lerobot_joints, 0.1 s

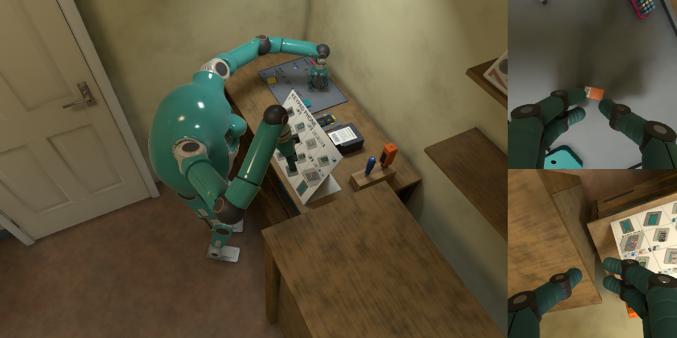R joints 102 79 -41 111 109 -113 -42, 391 -256 1236, 26 2 -97, -23 97 -4, 22, tips 0 -20 145, 12 19 146, -12 19 147. L joints 56 72 -47 62 -97 83 -7, 496 543 852, -1 2 -100, 99 -13 -2, 13, tips 0 16 145, 12 -15 146, -12 -15 146. Torso joints 475. Base. Camera 379 -1019 2275, -9 57 -82, 99 11 -3
{"right_j1.pos": 102.3, "right_j2.pos": 79.4, "right_j3.pos": -41.3, "right_j4.pos": 110.9, "right_j5.pos": 109.3, "right_j6.pos": -113.0, "right_j7.pos": -41.9, "right_grip.pos": 17, "right_thumb_x.pos": 0.0, "right_thumb_y.pos": -20.0, "right_thumb_z.pos": 145.4, "right_index_x.pos": 11.5, "right_index_y.pos": 19.3, "right_index_z.pos": 146.1, "right_middle_x.pos": -11.5, "right_middle_y.pos": 19.0, "right_middle_z.pos": 146.5, "left_j1.pos": 56.1, "left_j2.pos": 72.2, "left_j3.pos": -47.4, "left_j4.pos": 61.8, "left_j5.pos": -96.6, "left_j6.pos": 83.4, "left_j7.pos": -7.5, "left_grip.pos": 11, "left_thumb_x.pos": 0.0, "left_thumb_y.pos": 15.7, "left_thumb_z.pos": 145.3, "left_index_x.pos": 11.5, "left_index_y.pos": -14.8, "left_index_z.pos": 146.3, "left_middle_x.pos": -11.5, "left_middle_y.pos": -15.0, "left_middle_z.pos": 146.3, "t1.pos": 475.2, "forward.pos": 0.0, "left.pos": 0.0, "turn_left.pos": 0.0}

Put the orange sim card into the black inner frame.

{"right_j1.pos": 102.3, "right_j2.pos": 79.5, "right_j3.pos": -41.3, "right_j4.pos": 110.9, "right_j5.pos": 109.3, "right_j6.pos": -113.0, "right_j7.pos": -41.9, "right_grip.pos": 18, "right_thumb_x.pos": 0.0, "right_thumb_y.pos": -19.6, "right_thumb_z.pos": 145.5, "right_index_x.pos": 11.5, "right_index_y.pos": 18.7, "right_index_z.pos": 146.3, "right_middle_x.pos": -11.5, "right_middle_y.pos": 19.2, "right_middle_z.pos": 146.6, "left_j1.pos": 55.5, "left_j2.pos": 71.5, "left_j3.pos": -47.7, "left_j4.pos": 61.1, "left_j5.pos": -96.9, "left_j6.pos": 82.4, "left_j7.pos": -7.7, "left_grip.pos": 11, "left_thumb_x.pos": 0.0, "left_thumb_y.pos": 15.6, "left_thumb_z.pos": 145.5, "left_index_x.pos": 11.5, "left_index_y.pos": -14.2, "left_index_z.pos": 146.8, "left_middle_x.pos": -11.5, "left_middle_y.pos": -15.1, "left_middle_z.pos": 146.2, "t1.pos": 475.2, "forward.pos": -0.1, "left.pos": 0.1, "turn_left.pos": 0.0}
